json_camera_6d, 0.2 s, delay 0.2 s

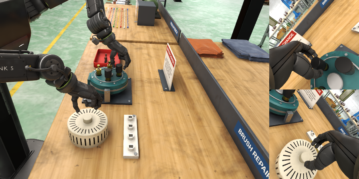R -161 61 666, -7 82 56, 91 -18 38, 46, tips 12 10 104, 20 68 105, 6 69 105, -9 33 56, -18 32 50. L -69 -106 896, -8 82 56, -99 -12 2, 35, tips 13 -15 104, 20 -63 105, 5 -63 105, -8 -34 55, -18 -33 49. Base. Camera 1435, 7 -82 -56
{"right": {"position": [-0.161, 0.061, 0.666], "rotation": [-0.413, -0.538, 0.735, 0.908, -0.178, 0.380], "gripper": 0.046, "thumb": [0.012, 0.010, 0.104], "index": [0.020, 0.068, 0.105], "middle": [0.006, 0.069, 0.105], "ring": [-0.009, 0.033, 0.056], "little": [-0.018, 0.032, 0.050]}, "left": {"position": [-0.069, -0.106, 0.896], "rotation": [-0.084, 0.555, -0.827, -0.993, -0.115, 0.023], "gripper": 0.035, "thumb": [0.013, -0.015, 0.104], "index": [0.020, -0.063, 0.105], "middle": [0.005, -0.063, 0.105], "ring": [-0.008, -0.034, 0.055], "little": [-0.018, -0.033, 0.049]}, "base": [0.000, 0.000, 0.000]}

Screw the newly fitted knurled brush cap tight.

{"right": {"position": [-0.161, 0.062, 0.666], "rotation": [-0.413, -0.539, 0.734, 0.908, -0.178, 0.380], "gripper": 0.046, "thumb": [0.012, 0.010, 0.104], "index": [0.020, 0.068, 0.105], "middle": [0.006, 0.069, 0.105], "ring": [-0.009, 0.033, 0.056], "little": [-0.018, 0.032, 0.049]}, "left": {"position": [-0.069, -0.106, 0.895], "rotation": [0.818, 0.373, -0.438, -0.570, 0.427, -0.702], "gripper": 0.031, "thumb": [0.013, -0.018, 0.104], "index": [0.020, -0.061, 0.105], "middle": [0.005, -0.059, 0.105], "ring": [-0.008, -0.034, 0.055], "little": [-0.018, -0.033, 0.050]}, "base": [0.000, 0.000, 0.000]}
